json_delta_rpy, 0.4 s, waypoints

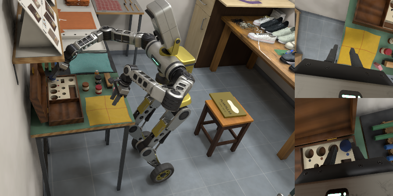R 642 -333 886, 57 -9 -82, -15 -99 0, 46. L 419 121 985, 37 -6 -93, -17 -99 0, 38. Base. Camera 875 1111 1965, -43 -63 -65, -88 45 14

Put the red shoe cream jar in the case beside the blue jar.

{"right": {"position": {"x": -115.4, "y": 79.1, "z": 12.3}, "rotation": {"roll": 0.2, "pitch": -0.1, "yaw": 14.0}, "grip": 0.56}, "left": {"position": {"x": 0.1, "y": -0.1, "z": -0.1}}, "base": {"forward": -0.1, "left": 0.0, "turn_left": 0.0}}
